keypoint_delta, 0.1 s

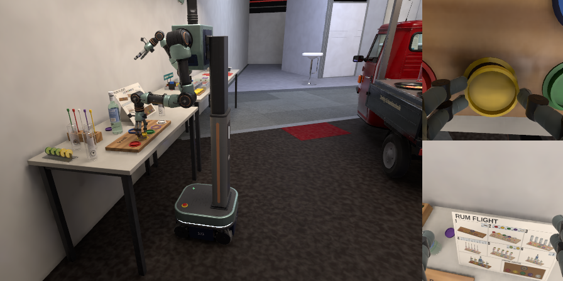R -564 134 2057, -76 64 0, 0 0 100, 126, tips 0 -75 146, 12 74 147, -12 74 147. L -459 569 1543, -1 100 0, 22 0 98, 53, tips 0 35 145, 12 -35 147, -12 -34 147. Base. Camera 1430, -1 38 93, 100 2 0

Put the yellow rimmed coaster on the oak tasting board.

R500500500t500500500i500500500m500500500 L500501499497501486503501515t500489498i500510499m500508499 B500500500
